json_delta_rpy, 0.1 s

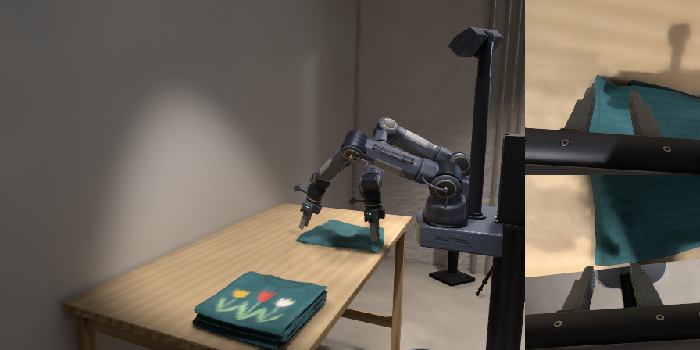R 326 110 72, -10 -3 -99, -1 -100 3, 42. L 646 100 76, 35 -3 -94, 0 -100 3, 39. Base. Camera -96 1880 604, 47 -87 -16, -88 -47 0

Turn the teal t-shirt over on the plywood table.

{"right": {"position": {"x": -1.1, "y": -0.4, "z": -9.9}, "rotation": {"roll": -0.3, "pitch": 0.1, "yaw": 0.0}, "grip": 0.34}, "left": {"position": {"x": 3.8, "y": -1.3, "z": -10.7}, "rotation": {"roll": -0.6, "pitch": -1.1, "yaw": 0.0}}}
